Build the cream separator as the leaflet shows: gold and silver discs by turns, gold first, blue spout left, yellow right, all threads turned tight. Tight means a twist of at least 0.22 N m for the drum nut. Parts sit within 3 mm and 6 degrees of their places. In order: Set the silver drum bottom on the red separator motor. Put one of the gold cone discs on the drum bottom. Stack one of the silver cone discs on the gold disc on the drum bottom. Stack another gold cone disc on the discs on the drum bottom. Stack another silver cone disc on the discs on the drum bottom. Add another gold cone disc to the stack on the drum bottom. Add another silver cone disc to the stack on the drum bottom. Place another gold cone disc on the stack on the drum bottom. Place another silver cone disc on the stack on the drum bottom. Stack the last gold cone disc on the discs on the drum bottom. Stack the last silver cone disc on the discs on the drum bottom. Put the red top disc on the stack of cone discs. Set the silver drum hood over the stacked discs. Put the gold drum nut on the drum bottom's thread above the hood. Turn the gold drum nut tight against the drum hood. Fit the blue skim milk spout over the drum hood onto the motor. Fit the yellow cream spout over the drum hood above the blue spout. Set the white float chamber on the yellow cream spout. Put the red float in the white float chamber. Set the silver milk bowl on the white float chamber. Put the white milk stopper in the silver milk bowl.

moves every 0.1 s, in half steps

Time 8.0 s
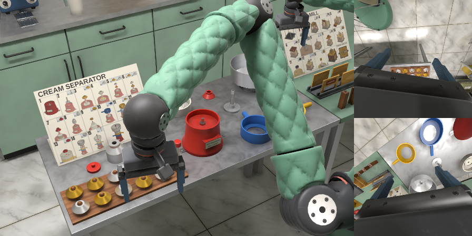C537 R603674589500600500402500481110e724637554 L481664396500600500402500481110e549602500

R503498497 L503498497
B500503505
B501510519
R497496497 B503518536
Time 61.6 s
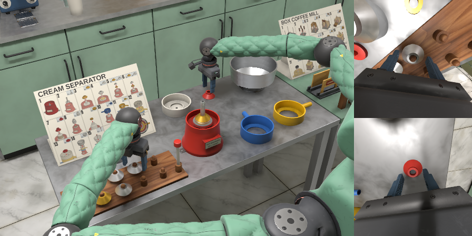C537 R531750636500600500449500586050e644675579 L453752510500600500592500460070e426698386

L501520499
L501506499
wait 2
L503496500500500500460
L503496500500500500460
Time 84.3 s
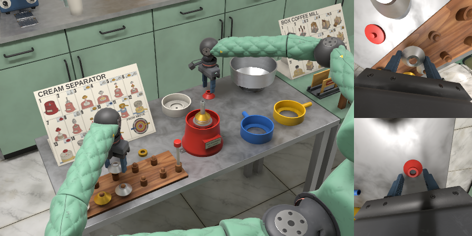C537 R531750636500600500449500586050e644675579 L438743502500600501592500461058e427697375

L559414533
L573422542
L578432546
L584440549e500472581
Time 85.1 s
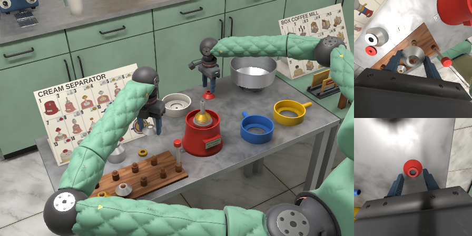C537 R531750636500600500449500586050e644675579 L472717522500600500592500461058e428687404

L593456553e517474597
L596458554e521472599
L593460553e524474596
L593464553e530476599
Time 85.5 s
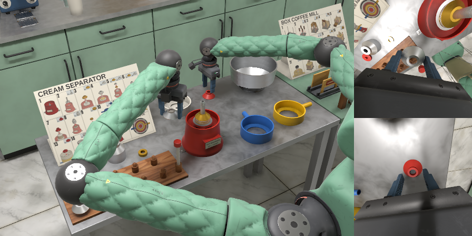C537 R531750636500600500449500586050e644675579 L491709534500600500592500461058e432680423

L597466555e534478601
L597472555e538480600
L596476554
L582492547
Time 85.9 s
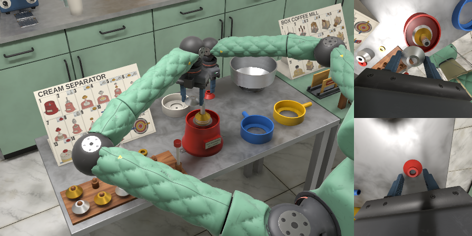C537 R531750636500600500449500586050e644675579 L511704546500600500592500461058e439674443

L569506538
L543518524
L521518508
L506510500
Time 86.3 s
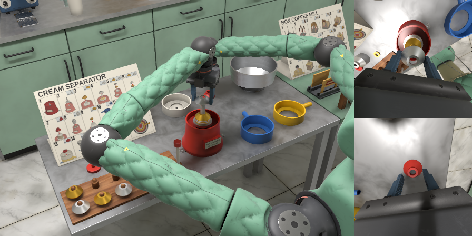C537 R531750636500600500449500586050e644675579 L519708550500600500592500461058e443674451

hold
hold
hold
L503506500
L503516500
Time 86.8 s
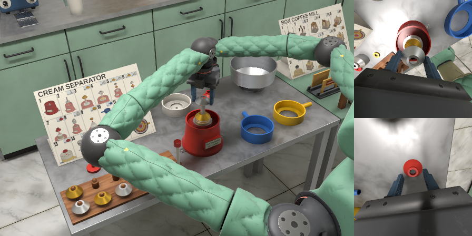C537 R532750636500600500449500586050e644675579 L519709551500600500592500461058e443675452

L503522500
L501524499
L503528497
L503532497e498516504
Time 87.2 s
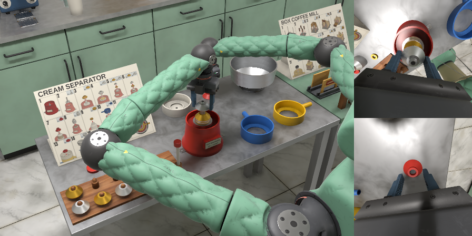C537 R531750636500600500449500586050e644675579 L519716551500600500592500461058e443678452

L501540499e500524508
L501544499e498530507
L501538499
L503522500
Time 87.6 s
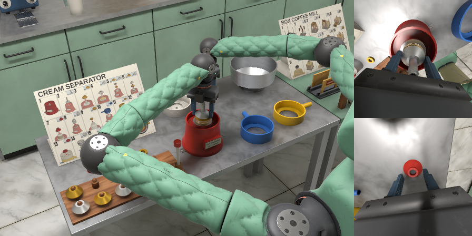C537 R531750636500600500449500586050e644675579 L519725551500600500592500461058e442682451

L503506500
hold
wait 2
L503498497500500500512
hold
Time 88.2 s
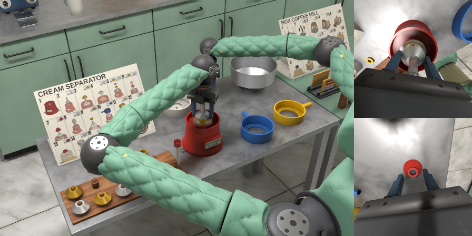C537 R531750636500600500449500586050e644675579 L519725551500600500592500461058e442682451

hold
hold
hold
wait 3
L501486499
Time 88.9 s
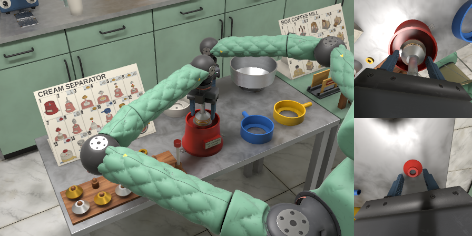C537 R531750636500600500449500586050e644675579 L519725550500600500592500461070e442682451

L500472497
L492454491
L480444480
L457448461
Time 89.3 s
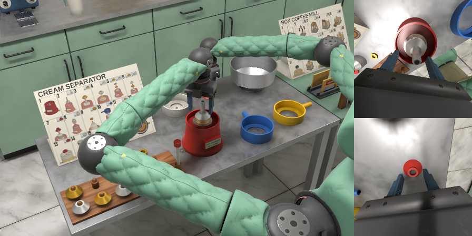C537 R531750636500600500449500586050e644675579 L516716548500600500592500461070e441679449

L437458444
L422474433e466502417
L418488429
L418498429
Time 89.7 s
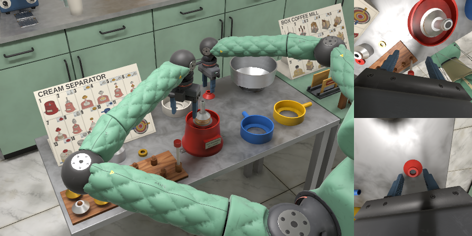C537 R531750636500600500449500586050e644674579 L499712534500600501592500461070e434679431

L420506429
L420510432
L420512432
L419514430e484522407
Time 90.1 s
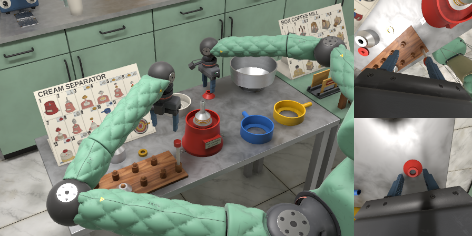C537 R531750636500600500449500586050e644675579 L481715519500600500592500461070e429684410

L420516429
L420516429
L422516430
L419518430
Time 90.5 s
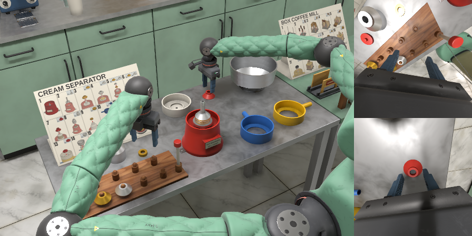C537 R531750636500600500449500586050e644675579 L464719504500600501592500461070e427689388

L423520432
L420522432e506520420
L422526430e510514424
L424530433
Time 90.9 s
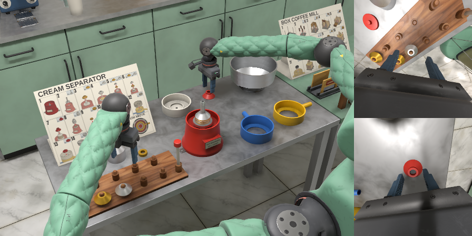C537 R531750636500600500449500586050e644675579 L446725490500600500592500461070e428693369

L424536433
L428546438
L434554441
L450558456
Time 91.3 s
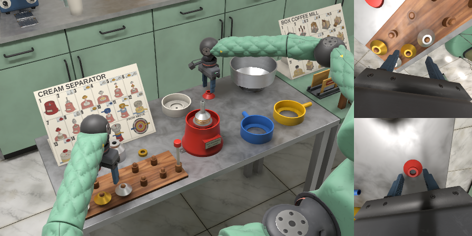C537 R531750636500600500449500586050e644675579 L431736477501600500592500461070e432698353

L468556470
L484544485
L493528493
L500512497
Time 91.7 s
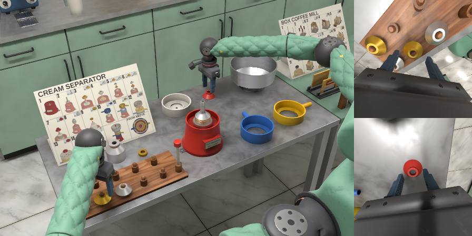C537 R531750636500600500449500586050e644675579 L428745474500600500592500461070e433700348

hold
hold
L503496500
L503498500
L503506500
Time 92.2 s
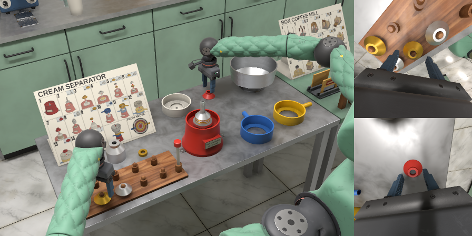C537 R531750636500600500449500586050e644675579 L428745474500600500592500461070e433700348

L504514502501500501500
L504528502
L503536500
L501532499
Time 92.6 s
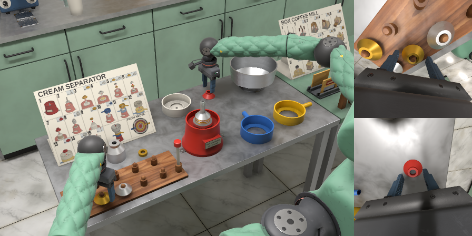C537 R531750636500600500449500586050e644675579 L428752475500600501592500461070e434701348

L501518499
hold
L503498500
L503496500500500500460
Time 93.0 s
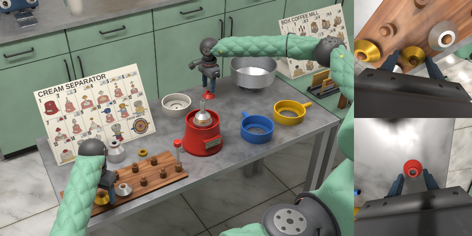C537 R531750636500600500449500586050e644675579 L428754475500600501592501461070e434701348

L503496500500500500460
L503496500500500500460
L501496499500500500490
L501496499500500500490
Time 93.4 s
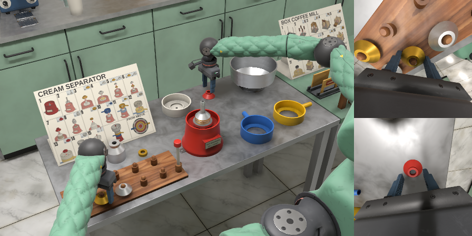C537 R531750636500600500449500586050e644675579 L428754475500600501592500461058e434701348

L501496499500500500490
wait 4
L503486500
L504472499
L508448503
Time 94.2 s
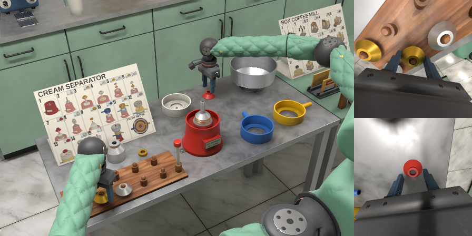C537 R531750636500600500449500586050e644675579 L428752475500600501592500461058e433701348

L516432509
L535420528e487482546
L553420541e482478561
L565426552
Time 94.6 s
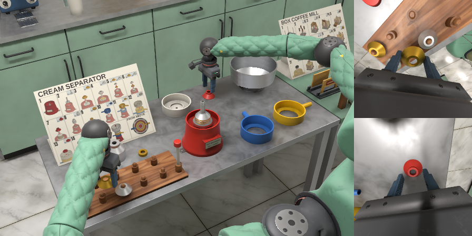C537 R531750636500600500449500586050e644675579 L434737480500600501592500461058e432698354

L572436557
L577444562
L579450564
L583454566e487474597
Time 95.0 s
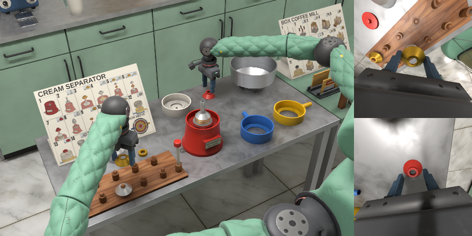C537 R531750636500600500449500586050e644675579 L450725493500600500592500461058e428694371

L581458564
L583460566
L583464566
L584466567e503474605
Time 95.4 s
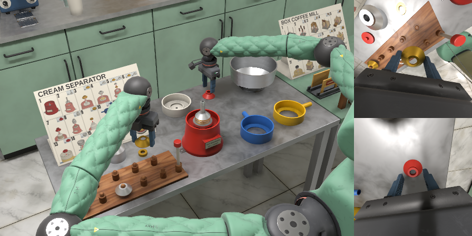C537 R531750636500600500449500586050e644675579 L467717507500600500592500461058e427688390

L585466566
L585464566
L583466566
L584466567e521474607
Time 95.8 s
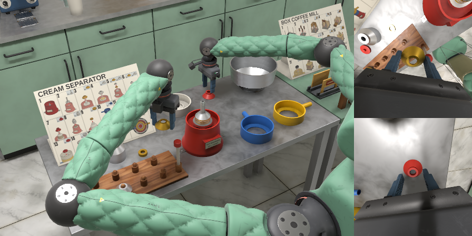C537 R531750636500600500449500586050e644675579 L484711522500600500592500461058e429682411

L583468566
L585470569
L588474569
L587480567e539478604
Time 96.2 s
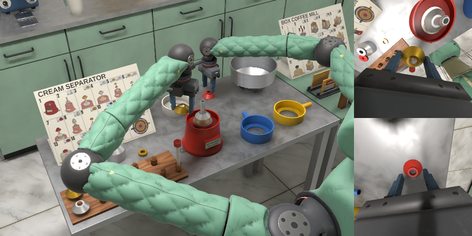C537 R531750636500600500449500586050e644675579 L502705536500600500592500461058e435676433

L583486566
L573498558
L560512546
L538520528
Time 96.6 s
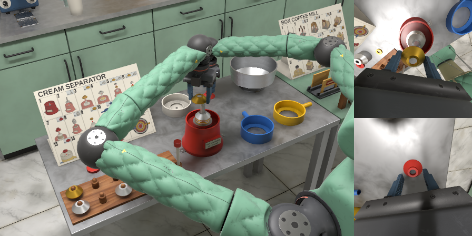C537 R531750636500600500449500586050e644675579 L517705549500600500592500461058e443673449

L518520511
L507512502
hold
hold
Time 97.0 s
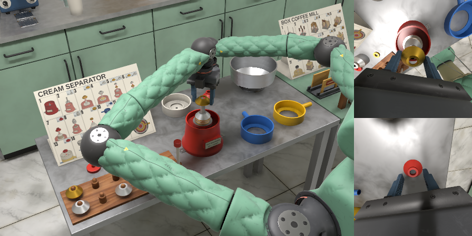C537 R531750636500600500449500586050e644675579 L519709550500600500592500461058e443674452

hold
L500504500
L501514501
L503522500
L501524499
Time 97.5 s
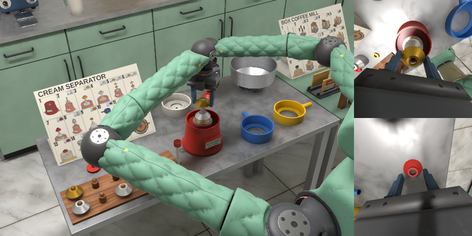C537 R531750636500600500449500586050e644675579 L519712551500600500592500461058e443676452

L501526499
L501530499
L503536497
L503542497
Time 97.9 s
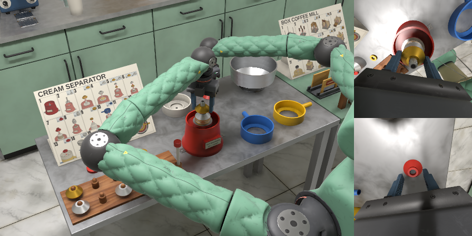C537 R531750636500600500449500586050e644675579 L519719551500600500592500461058e442680452

L501534499
L503520500
L503506500
hold
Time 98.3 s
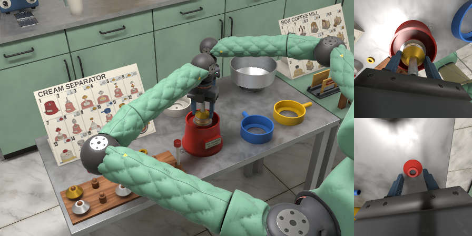C537 R531750636500600500449500586050e644675579 L519724551500600500592500461058e442682452

hold
hold
L501496499500500500512
hold
